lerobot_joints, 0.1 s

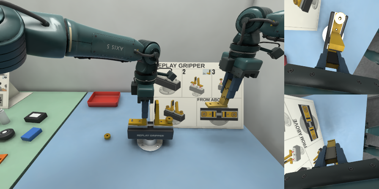R joints 127 41 -118 77 -63 94 -62, 519 -278 1006, 1 1 -100, -100 -5 -1, 23. L joints 123 0 -125 69 -46 75 142, 512 -5 930, 2 1 -100, -100 0 -2, 23. Torso joints 264. Base. Head 1 29. Camera 120 1 1218, 87 1 -49, 1 -100 0
{"right_j1.pos": 127.1, "right_j2.pos": 40.6, "right_j3.pos": -117.7, "right_j4.pos": 76.9, "right_j5.pos": -62.6, "right_j6.pos": 94.0, "right_j7.pos": -62.0, "right_grip.pos": 21, "left_j1.pos": 123.4, "left_j2.pos": 0.4, "left_j3.pos": -125.3, "left_j4.pos": 69.2, "left_j5.pos": -46.2, "left_j6.pos": 75.4, "left_j7.pos": 141.8, "left_grip.pos": 21, "t1.pos": 264.0, "forward.pos": 0.0, "left.pos": 0.0, "turn_left.pos": 0.0, "pan.pos": 0.6, "tilt.pos": 29.1}

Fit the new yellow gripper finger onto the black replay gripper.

{"right_j1.pos": 127.1, "right_j2.pos": 40.5, "right_j3.pos": -117.7, "right_j4.pos": 76.9, "right_j5.pos": -62.6, "right_j6.pos": 94.0, "right_j7.pos": -62.0, "right_grip.pos": 9, "left_j1.pos": 123.3, "left_j2.pos": 0.4, "left_j3.pos": -125.3, "left_j4.pos": 69.2, "left_j5.pos": -46.2, "left_j6.pos": 75.4, "left_j7.pos": 141.8, "left_grip.pos": 40, "t1.pos": 264.0, "forward.pos": -0.2, "left.pos": 0.1, "turn_left.pos": 0.0, "pan.pos": 0.6, "tilt.pos": 29.1}
